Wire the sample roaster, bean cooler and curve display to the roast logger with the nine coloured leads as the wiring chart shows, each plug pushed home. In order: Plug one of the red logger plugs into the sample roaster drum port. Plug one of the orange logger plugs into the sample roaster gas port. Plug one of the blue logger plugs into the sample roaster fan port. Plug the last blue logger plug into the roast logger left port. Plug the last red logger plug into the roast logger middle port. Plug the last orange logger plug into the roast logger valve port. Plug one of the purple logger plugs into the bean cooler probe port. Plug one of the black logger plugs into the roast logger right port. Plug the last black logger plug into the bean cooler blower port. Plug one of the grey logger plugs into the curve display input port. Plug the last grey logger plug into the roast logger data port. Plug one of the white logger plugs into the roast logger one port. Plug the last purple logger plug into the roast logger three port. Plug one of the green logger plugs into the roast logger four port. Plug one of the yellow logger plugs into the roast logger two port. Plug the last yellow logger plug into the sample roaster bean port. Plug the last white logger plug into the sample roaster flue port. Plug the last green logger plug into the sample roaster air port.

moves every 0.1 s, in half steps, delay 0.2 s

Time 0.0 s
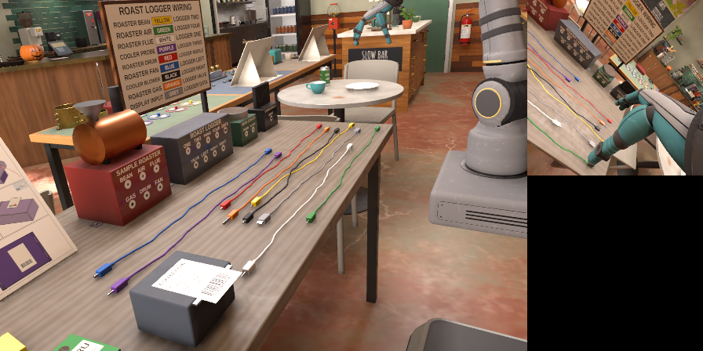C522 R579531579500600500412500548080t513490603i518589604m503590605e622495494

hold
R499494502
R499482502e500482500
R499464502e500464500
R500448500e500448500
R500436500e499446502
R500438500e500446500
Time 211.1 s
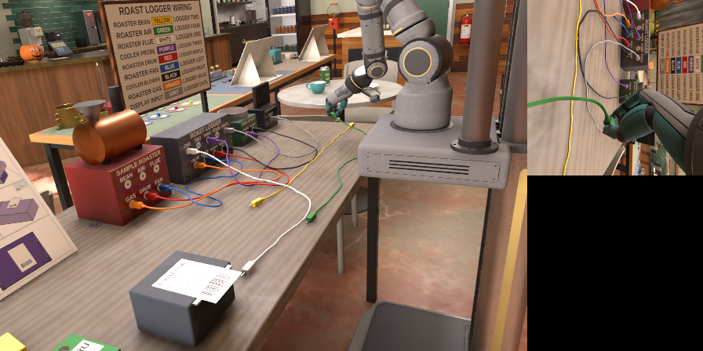C522 R546587590490582557402501482002t512529604i513550605m506538553e567481529

R383488438499454502500i501494498
R383488438499454502500
R383488438500454500500
R383488438500452500500
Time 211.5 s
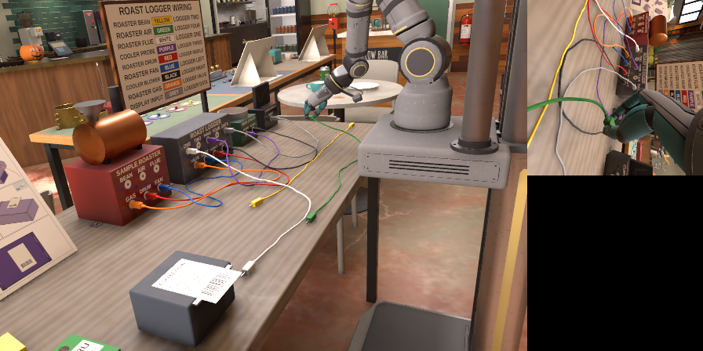C522 R526585580475582552410500456003t512529604i513551605m506538554e565481525

R383488438500452500500
R383488438499452502500e461518485
R382488440499454502500
R382488440499454502500
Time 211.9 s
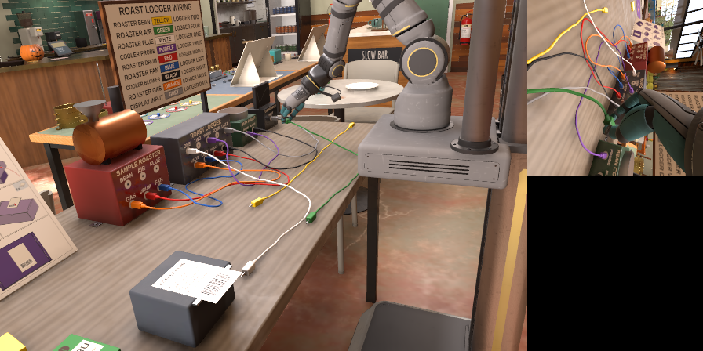C522 R506583569462582543426500433003t512529604i513551605m506538554e560482523

R384490441500454500500
R386496448500456500500
R390504459500462500500t502508498i501492498
R403518481499474502500t502509497i501491497
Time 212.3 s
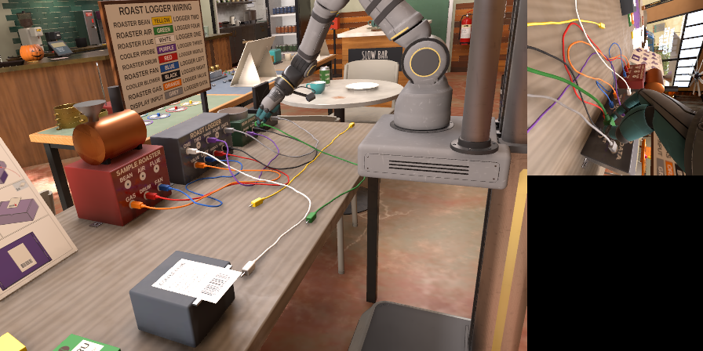C522 R486582559452582531446500416003t512529604i513551605m506538554e552487521

R420530499499484502500t502510497i501490497
R440534512t502512497i502488496m500500499
R458528516t501513496i502487495
R476518512
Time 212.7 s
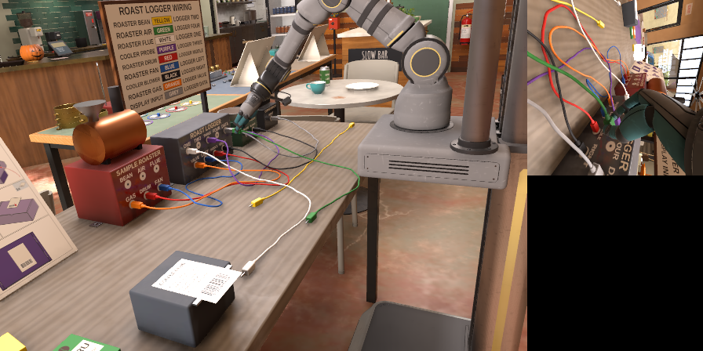C522 R471586556449582524457500410002t513529604i513551605m506538554e544497524

Rt501511496i502489496
R498502503t501507498i501493498
Rt501506498i501494498
Rm499500501
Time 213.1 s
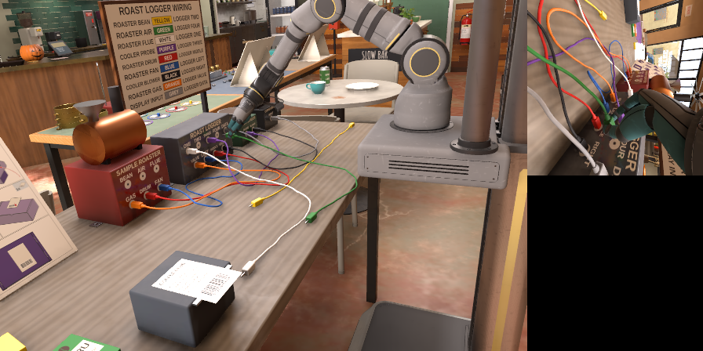C522 R468588558448582524457499410002t513529604i513550605m506538553e542500525

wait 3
R502498501
hold
hold
R495500506500498497500
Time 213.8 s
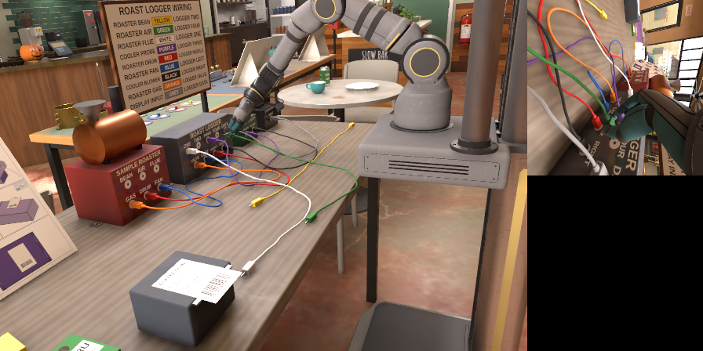C522 R468588558448582524457500410003t513529604i513551605m505538554e542500525

R487500510498496493500
R480500513497496490500
R477498513497496490500
R479498511498496493500
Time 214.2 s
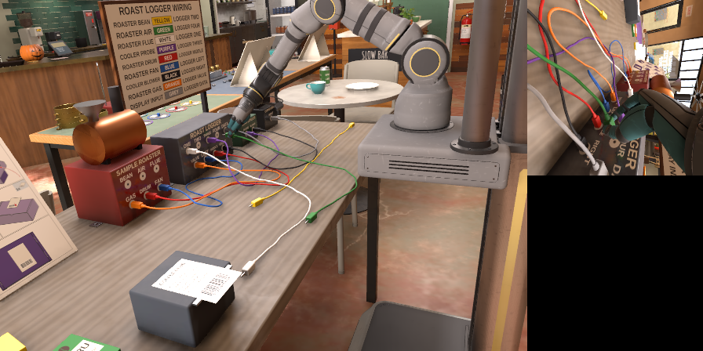C522 R467588559450583523458500409003t513529604i513551605m505538554e541502526

R483498509
R486500509
R487500507
hold
